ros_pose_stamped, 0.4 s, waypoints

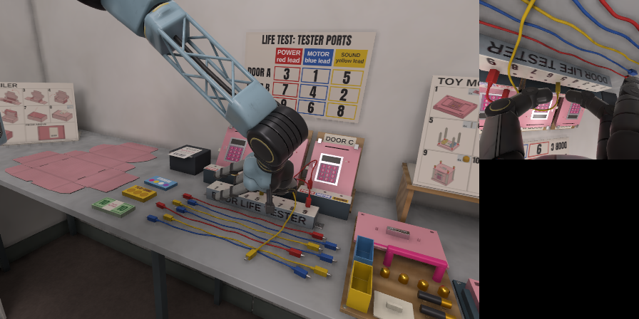R 626 423 82, 20 66 -72, -95 30 1, 21, tips 0 -23 158, 30 119 162, 0 21 160, -30 123 158. Base. Camera 375 -188 402, 27 90 -34, 96 -27 5
pose: {position: {x: 0.6259, y: 0.4231, z: 0.0817}, orientation: {x: -0.546, y: 0.751, z: 0.223, w: 0.297}}
gripper: {position: 0.0209}
thumb: {thumb_x: 0.0000, thumb_y: -0.0232, thumb_z: 0.1577}
index: {index_x: 0.0303, index_y: 0.1187, index_z: 0.1622}
middle: {middle_x: 0.0000, middle_y: 0.0210, middle_z: 0.1603}
ring: {ring_x: -0.0303, ring_y: 0.1235, ring_z: 0.1580}
base: {forward: 0.0000, left: 0.0000, turn_left: 0.000}

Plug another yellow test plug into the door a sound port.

pose: {position: {x: 0.6123, y: 0.3954, z: 0.0733}, orientation: {x: -0.523, y: 0.820, z: 0.138, w: 0.185}}
gripper: {position: 0.0200}
thumb: {thumb_x: 0.0000, thumb_y: -0.0236, thumb_z: 0.1575}
index: {index_x: 0.0303, index_y: 0.1209, index_z: 0.1599}
middle: {middle_x: 0.0000, middle_y: 0.0201, middle_z: 0.1603}
ring: {ring_x: -0.0303, ring_y: 0.1240, ring_z: 0.1576}
base: {forward: -0.0001, left: 0.0000, turn_left: 0.000}
